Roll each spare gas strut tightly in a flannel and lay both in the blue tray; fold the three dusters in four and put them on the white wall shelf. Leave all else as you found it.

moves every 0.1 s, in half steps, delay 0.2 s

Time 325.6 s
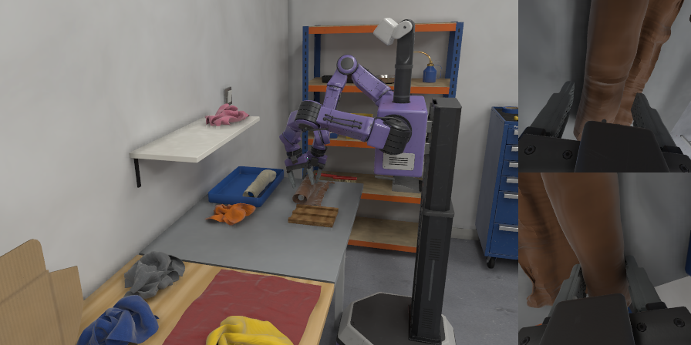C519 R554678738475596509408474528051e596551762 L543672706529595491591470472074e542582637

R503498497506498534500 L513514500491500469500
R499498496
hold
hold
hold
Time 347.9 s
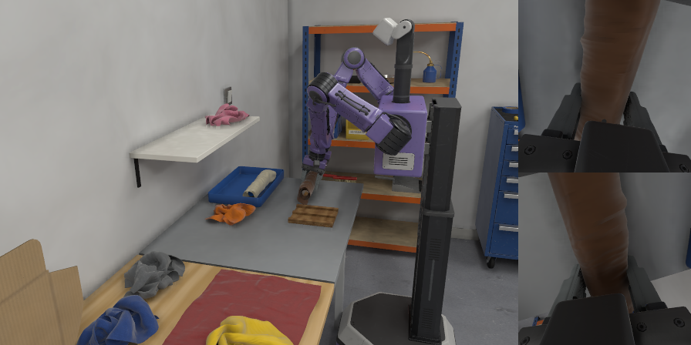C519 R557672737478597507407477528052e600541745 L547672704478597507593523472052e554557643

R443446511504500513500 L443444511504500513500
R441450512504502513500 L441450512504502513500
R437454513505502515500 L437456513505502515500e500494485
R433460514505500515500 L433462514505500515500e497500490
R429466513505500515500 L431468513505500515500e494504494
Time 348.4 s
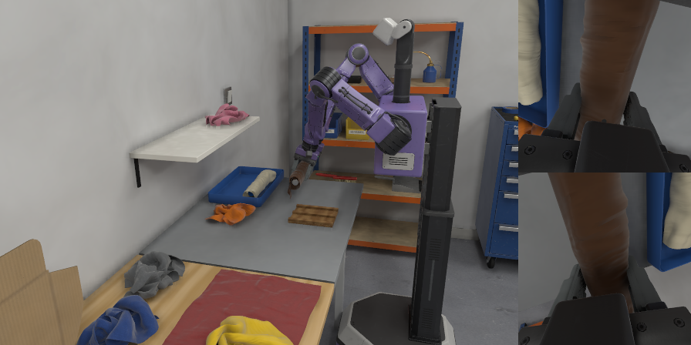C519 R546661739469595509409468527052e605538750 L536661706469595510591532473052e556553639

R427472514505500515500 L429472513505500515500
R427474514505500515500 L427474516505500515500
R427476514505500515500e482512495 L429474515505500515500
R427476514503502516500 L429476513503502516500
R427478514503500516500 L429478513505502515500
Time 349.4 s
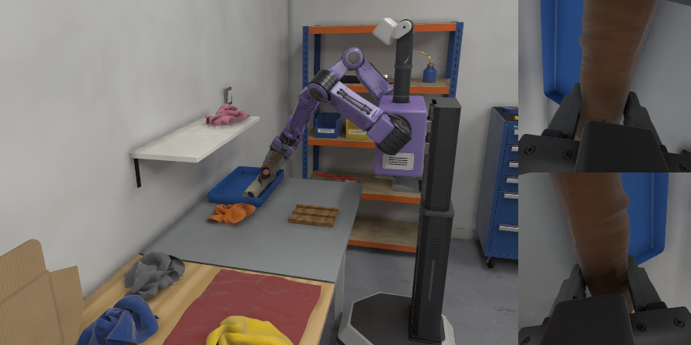C519 R515652746450585515418448525052e599543748 L506651713450585515582552475052e554556639

R429496513505500515500e466530479 L429498515505502515500
R429500515503500516500 L430502517505502515500
R430508517505500515500 L432508518504500513500
R432518516503500511500 L434518518503500511500
R436526515503500510500 L436526517503500510500e482556522
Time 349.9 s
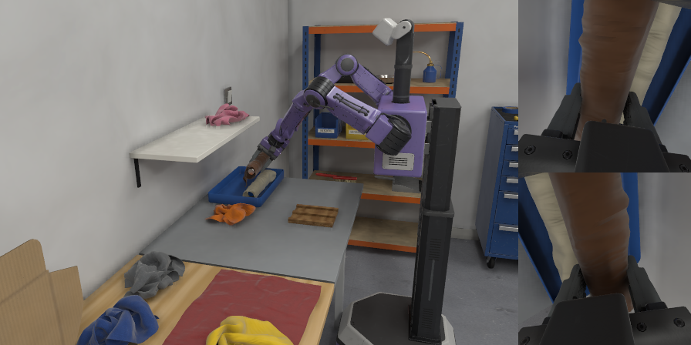C519 R500652749442579518424439523052e591549743 L490651716442579518576561477052e551562641

R441534514502500508500 L442536516502502508500e479564521
R448540514 L448540516
R459542510 L460544514
R469542509500500500500 L472542511500500500500
R477540507499500496500 L480542508499500496500e488562508
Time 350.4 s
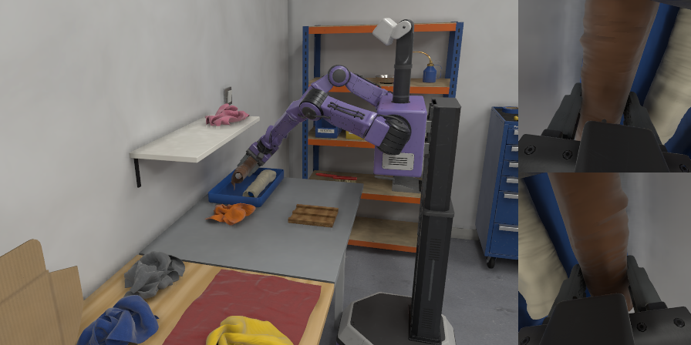C519 R486658752437575520428434522052e583560741 L476658719437575519572566478052e547574646

R480540504496500495500 L483540507
R480536504 L481538508500500494500
R478534504497500497500 L480534508
R476530505499500496500 L478530509498500494500
R475528506498500494500 L478528511
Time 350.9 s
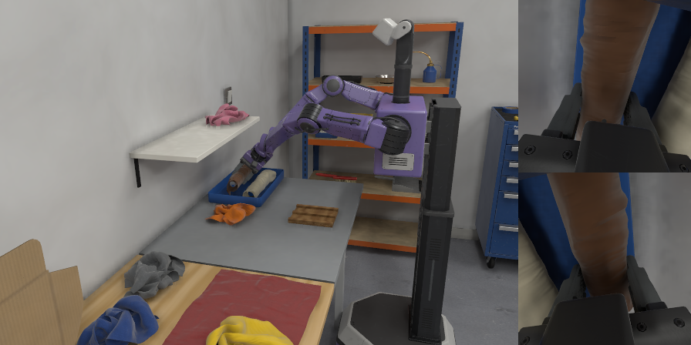C519 R480668754439577519427436523052e579572747 L470668721439577518574564478052e545587648

R475526506498500494500 L476526511499500496500
R475524508 L476522511501502496500
R476520505497500497500 L478520511499502496500
R478516504497498497500 L481518508499500496500
R486510502 L490512503499500496500e554576553
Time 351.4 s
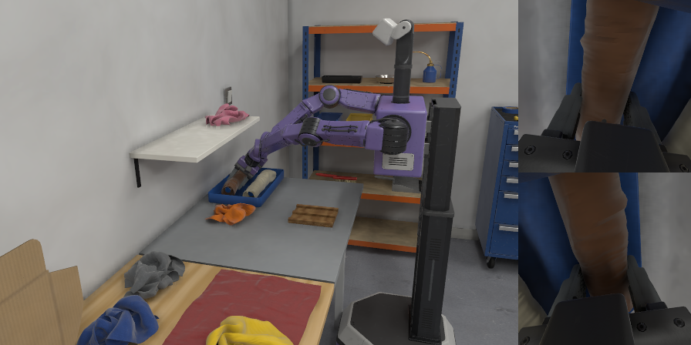C519 R475675756442579518424439523052e576584752 L465675723442580517576561477052e547600653

Le540548536
R498498501500500500500
hold
hold
hold
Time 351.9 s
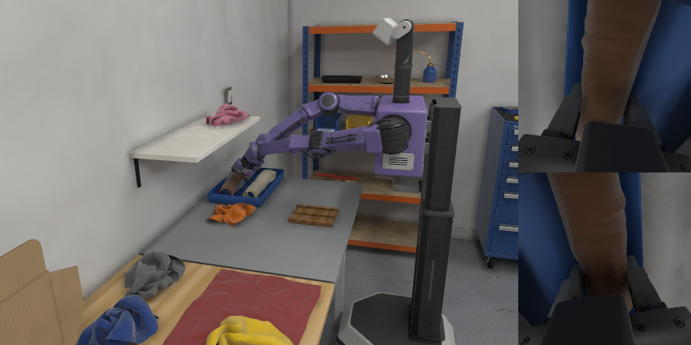C519 R472678757444581517423441523052e576591753 L462677723444581517578558477052e555613661

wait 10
R500494500 L501494502
R502494499501502502512 L501494504501502502511e493494496
R504492499 L501490504e481478485
R507488496500500500517 L507488502500502500514e470462471
R515482493 L515480495
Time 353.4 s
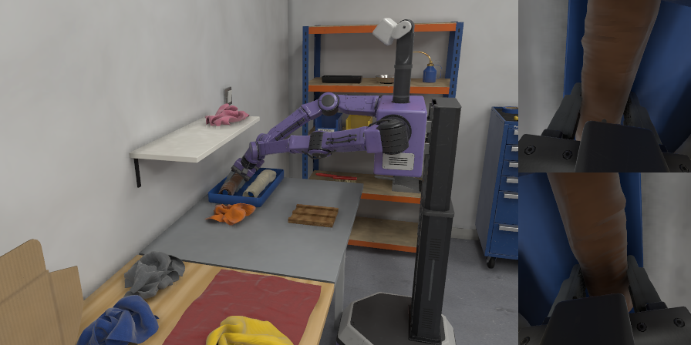C519 R472678757444581517422441523053e576591753 L462677723444581517578559477056e555613661

R524468491500500500500 L524468491500500500500
R538444488501500504500 L539446484501500504500
R554430486502500508500e527386492 L554432477502500506500
R570430491e534382488 L566430461
R579438499500500500500e541392492 L572438447500500500500
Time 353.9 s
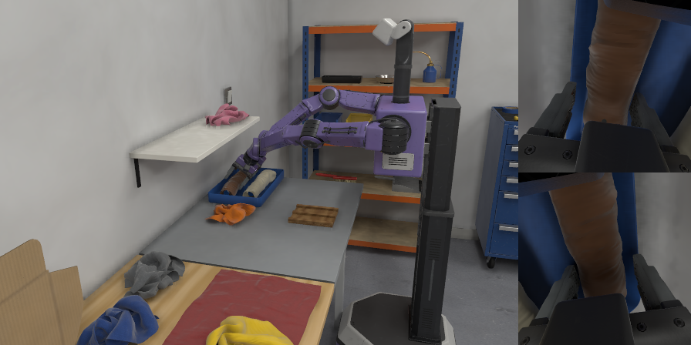C519 R475672755443580517423441523070e577582754 L465672723443580518577560477070e547598653

R583446504e544402495 L573446436499500496500
R583450506498502494500e550412499 L572448434
R585450505 L572448434498500494500
R585448505498500494500 L573448436498500494500
R584452508498500492500 L568452435496500493500e523426439
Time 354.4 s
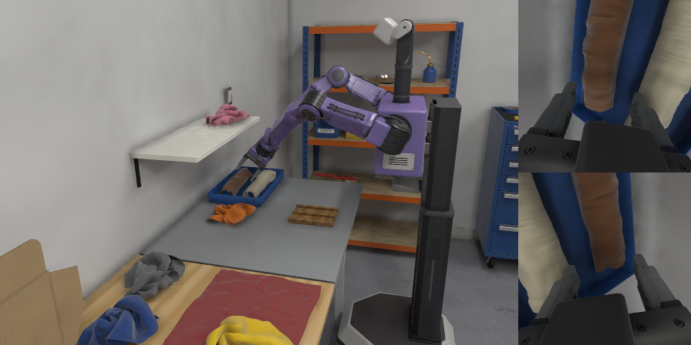C519 R491659755442579517424439523070e585560751 L479659713442579518576561477070e546571641

R581458511497500490500 L564458437496500493500e521438437
R577466514497500489500 L561462438497500490500
R576468515498500486500 L558464436497500490500
R577466514498500486500 L560464436497500490500
R579464514496500487500 L560464436495500491500
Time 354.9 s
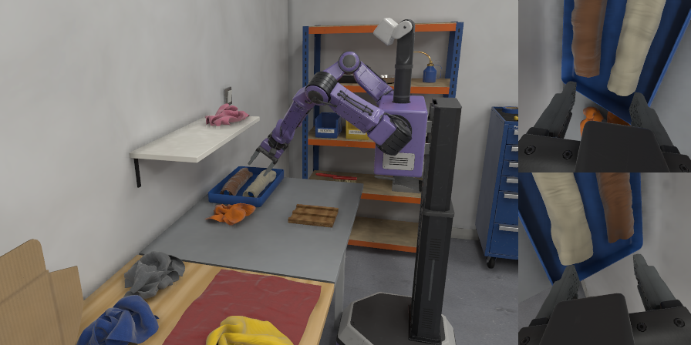C519 R508649757446582516421443524070e598546755 L494649699445582517579557476070e551555628

R579464514496500487500 L560464436495500491500e532462432
R573466513497498489500 L557464441497500490500e530470432
R551478510 L540476459e522480449
R526488505 L521486479e511490474
R509498502499500496500 Le502498493
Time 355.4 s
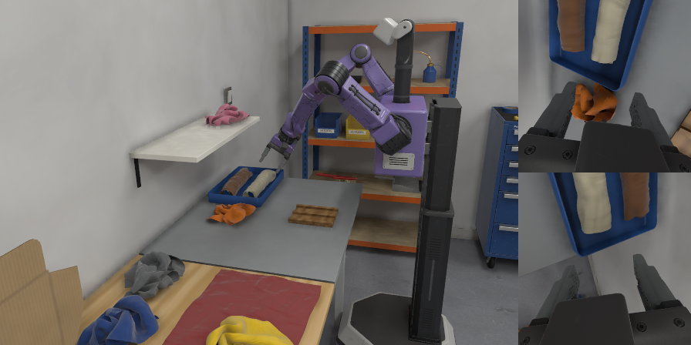C519 R524642760453587514417451526070e613540765 L506642686451586515582551475070e557545614

hold
hold
hold
B498500500
B491500500
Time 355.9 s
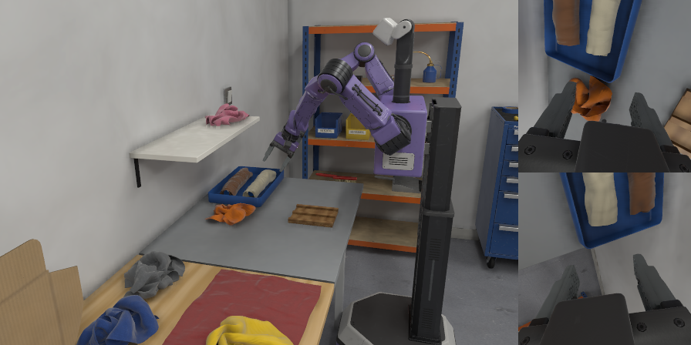C519 R527641761455588513415453526070e616539767 L509640683452587515583550475070e559544610

B481500500
B471500500
B461500500
B453500500
B446500500
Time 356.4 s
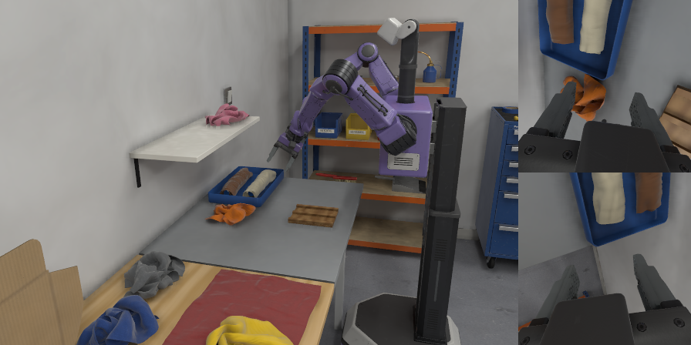C519 R533641759456589513415454526070e623539765 L515641681453587515583550475070e566544608

B440500500
B435500500
B432500500
B430500500
B430500500
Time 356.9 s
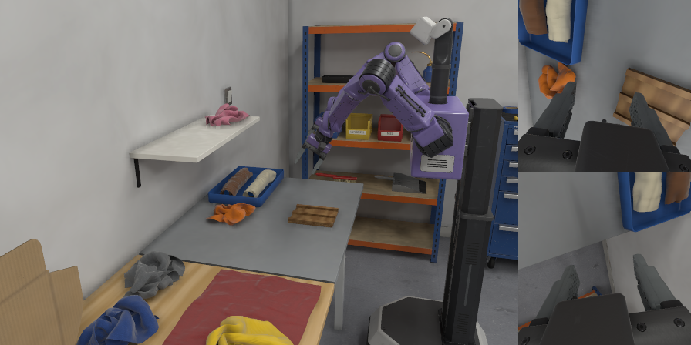C519 R562641750455589513415453526070e651539757 L543640672453587515583550475070e594544599

B432500500
B435500500
B439500501
B444500501
B451500500
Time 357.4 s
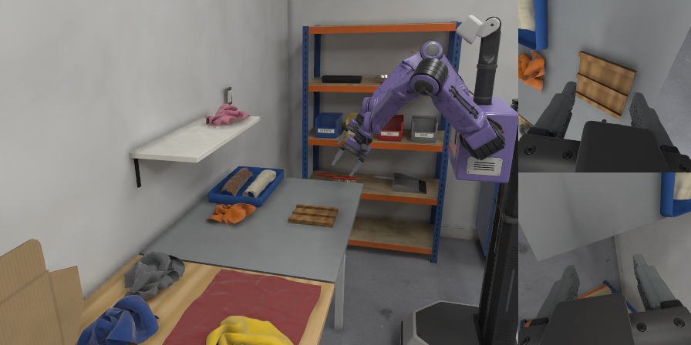C519 R597640739455588513415453526070e686539746 L579640661452587515583550475070e629544589

B459500500
B469500500
B478500500
B488500500
hold
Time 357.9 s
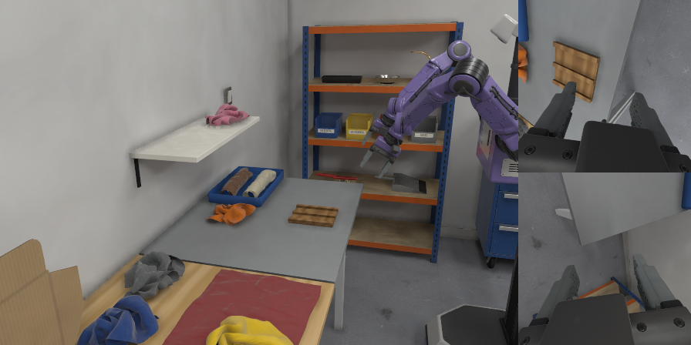C519 R621640732455588513416453525070e709539739 L603640654452586515583550475070e652544582

hold
hold
hold
hold
R497488503494510506500 L493488485509488503500
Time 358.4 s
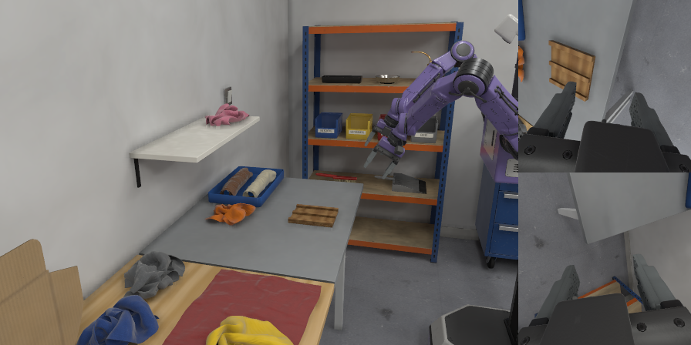C519 R623641731455588513415453526070e712539738 L605640653452587515583550475070e655544581

R490480507489520512503 L481480470516476506503
R485474511484528517500 L473474458523468508500
R485470511483532520500 L473472454524466510500
R487470512483532520500 L473470454526464509500
R487468512483532520503 L473468454524464510503e523488466
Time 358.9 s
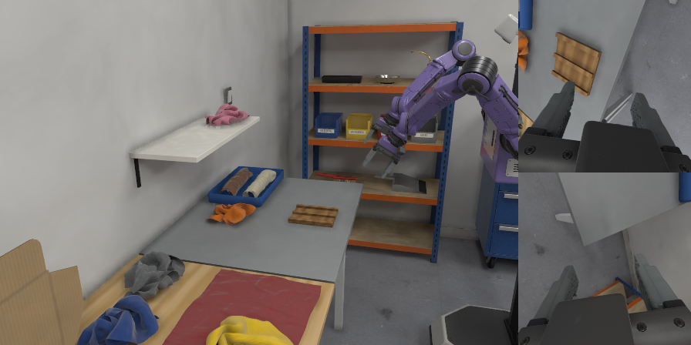C519 R622638732452587513421451535073e713538737 L602638650449584516584553487073e657542578

R485470513483532520500 L472470454524464510500
R485470513483532520500 L471470452524464510500
R485470513483532520500 L469470453526464509500
R485470513485532519503 L471470452526464509503
R486468515485532519500 L473470454526464509500
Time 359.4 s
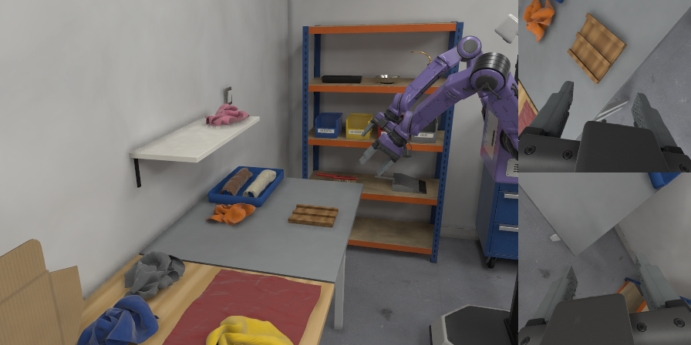C519 R619632735443581515439446559076e715533728 L597631640439577516579558519076e662540571

R485468513483532520500 L473470454524464510500
R486468515483532520500 L473470452524464510500e514502469
R486470515483532520503 L471470452524464510503
R486470515483530520500 L470470450524464510500
R485470513483530520500 L470470450524464510500
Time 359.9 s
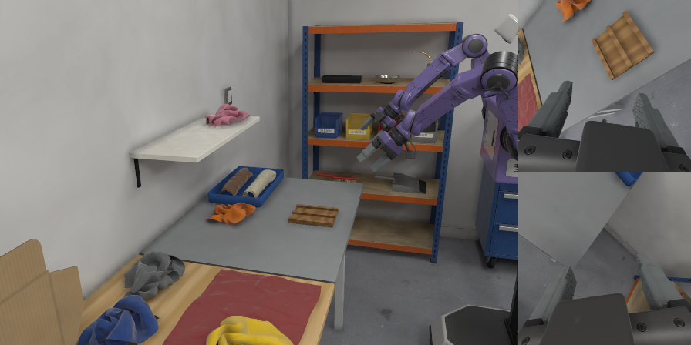C519 R616625738436574520463448577079e714530714 L591625630430570513566557549079e666539565

R486468515482532518500 L473470452524464510500
R488468514482532518503 L473470452526464509503
R488470516483532520500 L473468452526464509500
R488470514485532519500 L474470449524464510500
R488470514485532519500 L474470449524464510500e509504481
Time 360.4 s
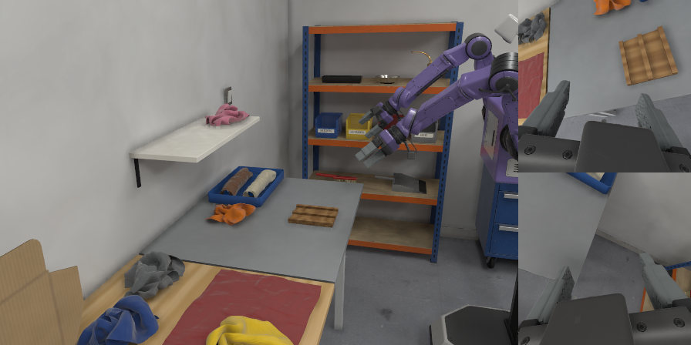C519 R613619741431568526489455589085e712530703 L585619620423564506546549574085e669539559

R488468514483532520503 L474472449524464510503
R488470516483532520500 L475470451526464509500
R488472514484530517500 L476472455524466510500
R493480511489520512500 L482480468517476507500
R495490506 L490490482
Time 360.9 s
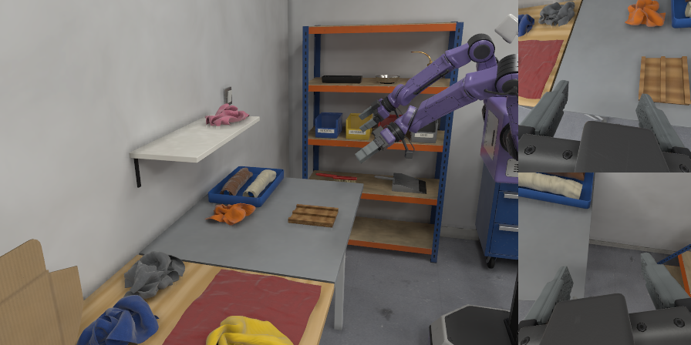C519 R610613744429562535516467593088e711531693 L579612609419559496521536591088e671540555

R499496502499504502500e501500502
Re501500504
hold
hold
hold
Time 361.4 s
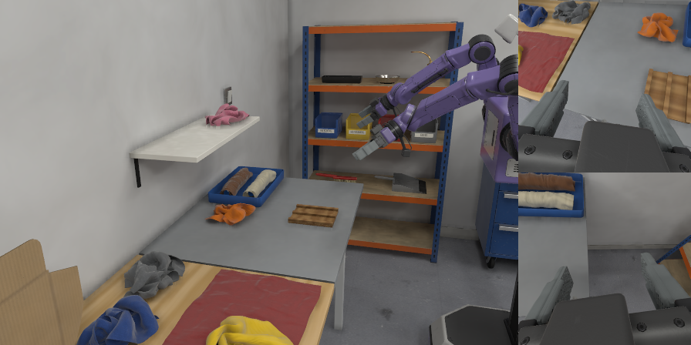C519 R609610745429560538527472592088e710532691 L577610605418556492511529595088e672540554

Re503496510
Re503496511
Re504496513
Re505496515
Re505494517
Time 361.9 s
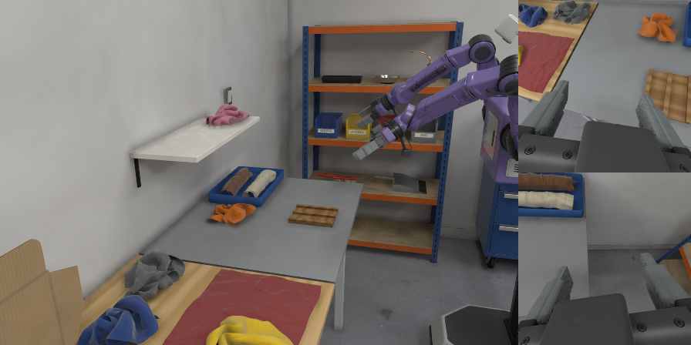C519 R609610745429560538527472592088e711532692 L577610605418556492511530595088e672540554

Re507494523
Re506492527
hold
R500500500500500500500e512488547
Re516488560
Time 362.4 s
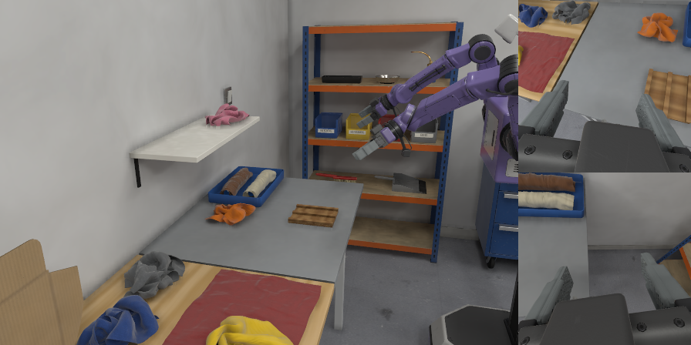C519 R609610745429559538527472592088e711531692 L577610605418556492511530595088e672540554

R503502503500502500500e519488576 L499498498502498499500
R502494508495512504500e517490562 L493490483507488504500
R498484513488520510503 L484480469516476506503
R491474513484528515500 L478474454521468508500
R489472512482530518500 L474472449524464510500
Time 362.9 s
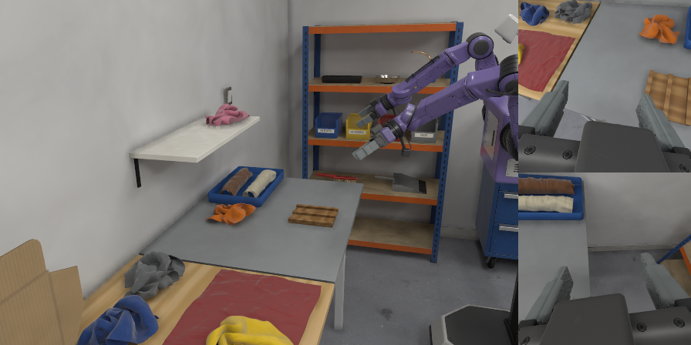C519 R609609746429558540530474592088e713529703 L576609604418556490507527596088e672540554

R487472512483532520500 L474472447526464509500e503502495
R488470516483532520503 L474470449526464509503e502502493
R491470517483532520500 L477472451526464509500e501502496
R490472516484530517500 L477474453524466510500
R495480510489522512500 L486482467514476506500
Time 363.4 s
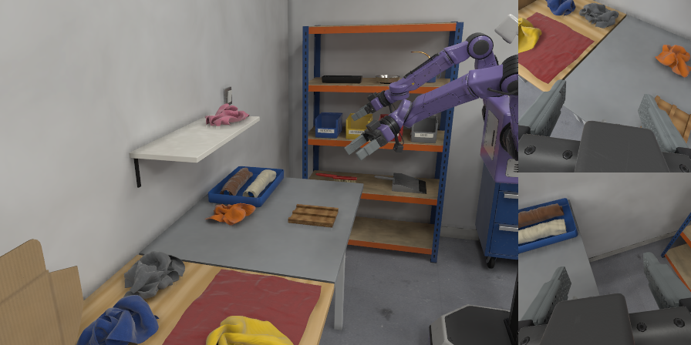C519 R606603748431555548553491585094e713529703 L571603593418554479481509598094e673540553

L492490481507488504500
hold
hold
R500500500
hold
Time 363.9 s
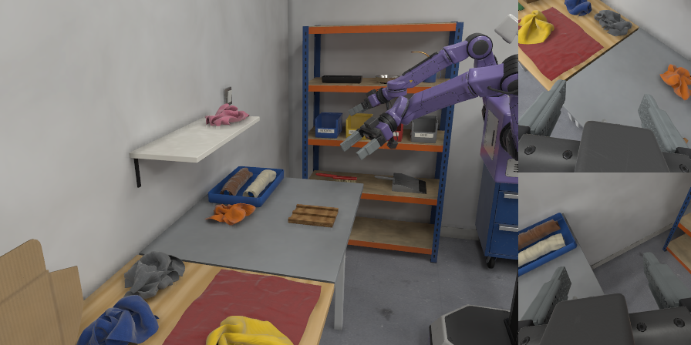C519 R605600750434553553563500578094e713529704 L568600588419553473468500595094e673540553

R500496500 L500496500
R500484500e499486498 L500484500e500486500
R500468500e499468496 L500466500e498468501
R500450500e499452498 L501448502e500452500
R500436500e506444505 L502436499e502444499
R500434500e506442506 L502436499e502444499
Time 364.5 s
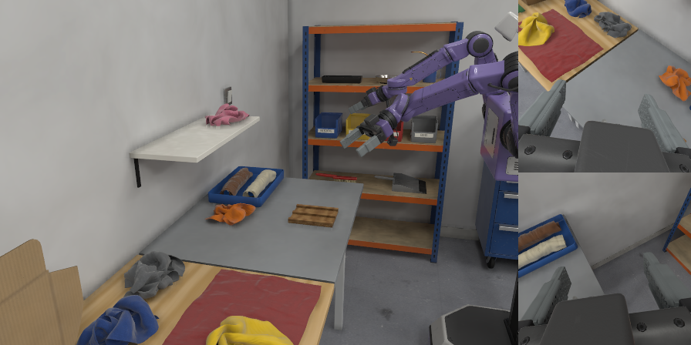C519 R605597750434553553562500578094e713527704 L568597588419553473468500595094e673538553

R500438500e506444505 L500438500e502444499
R500446500e500446500 L500446500e500446500
R500446500e500446500 L500446500e501446502
R500448500e499446498 L500448500e498446501
R500450500e497446497 L500450500e498446501
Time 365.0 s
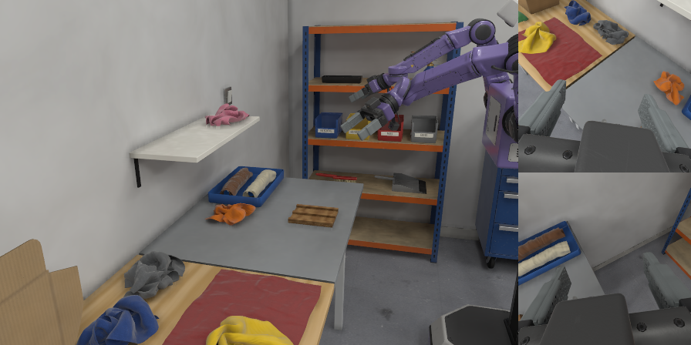C519 R605584750434553553562500578094e714516704 L568584588419553473468500595094e674526553

R500458500e493448492 L501460502e494448500
R500474500e494464494 L500474500e494464502
L500490500e496482501
Le500496500
hold
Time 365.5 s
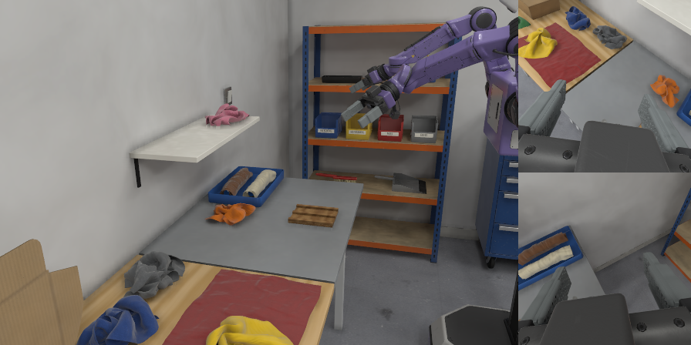C519 R605575750434553553562500578094e713505703 L568575588419553473468500595094e673515553

hold
hold
B500500501
B500500505
B500500512
B500500520
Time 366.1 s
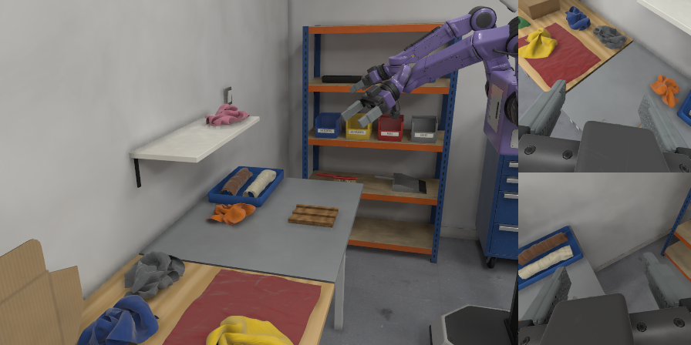C519 R605575750434553553562500578094e712505703 L568575588419553473468500595094e673515553

B500500527
L501500496 B500500533
B500500540
R499500498 B500500546
L501498498 B500500552
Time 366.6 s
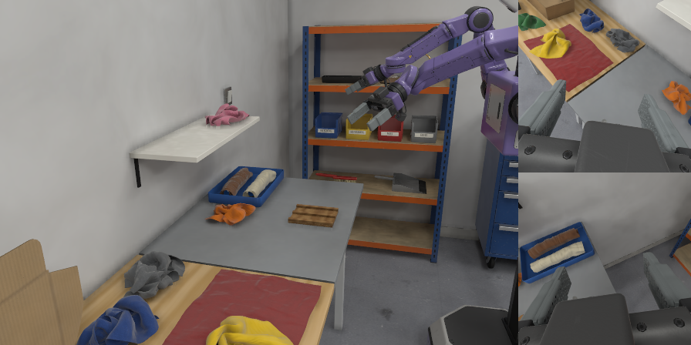C519 R597575739430553548556500583094e708505701 L573575575422553467461500592094e680515549

B500500558
B500500563
R501498496 L502500499500498500500 B500500567
L502500499 B500500571
L502500499 B500500576
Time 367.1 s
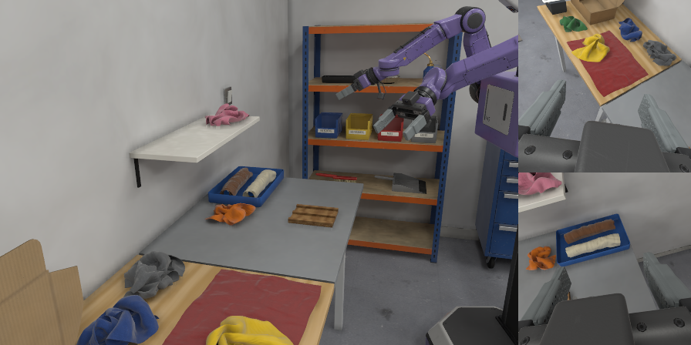C519 R580575709422553533539500592094e696505693 L589575542430553452444500583094e700515538

B500500579
B500500582
B500500584
L502498499 B500500585
B500500586
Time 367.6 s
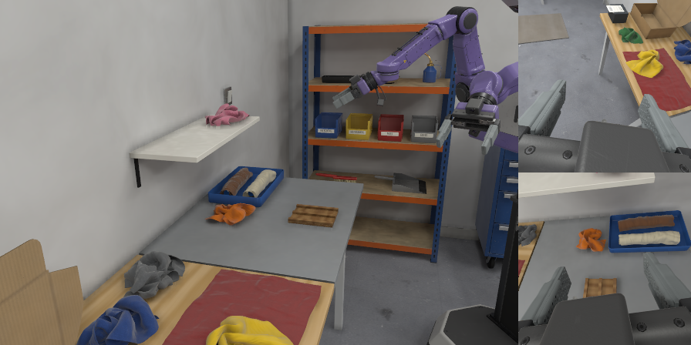C519 R567575661416553510511500599094e683505679 L622575504447553434422500563094e729515531

B500500586
R500500500500498500500 B500500586
B500500585
B500500584
R501498502 B500500582
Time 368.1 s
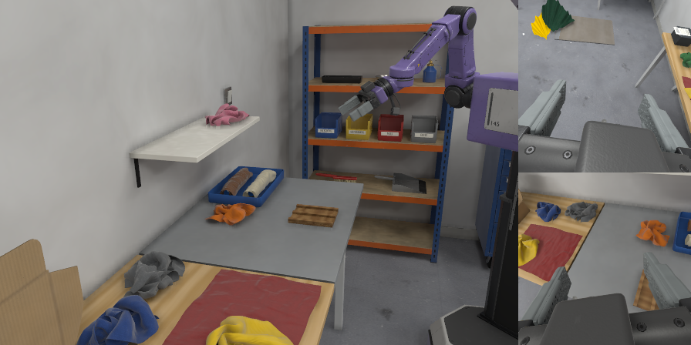C519 R569575605417553483480500598094e673505659 L671575474470553421406500535094e764515533

B500500580
B500500576
B500500572
B500500567
R499500502 B500500563
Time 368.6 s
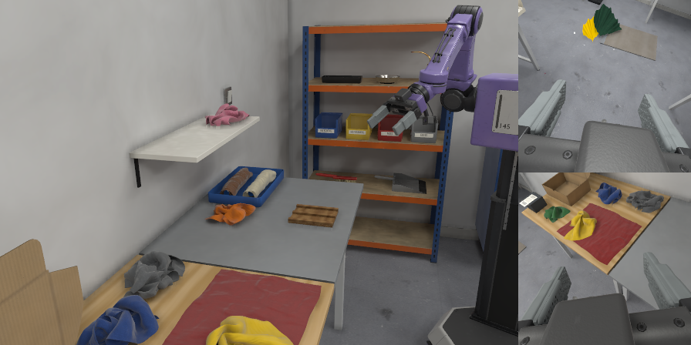C519 R587575556426553459451500587094e671505638 L724575461495553415400500506094e795515545

B500500558
L498500501 B500500552
L496500501 B500500546
B500500540
B500500534
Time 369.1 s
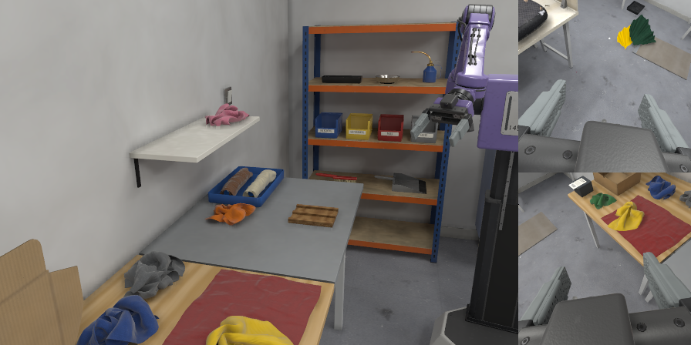C519 R610575524437553443432500574094e673505623 L764575462514553416401500483094e815515560

R497500503 B500500526
B500500519
L498498501 B500500512
R496500501 L496498499500502500500 B500500506
R496500501500502500500
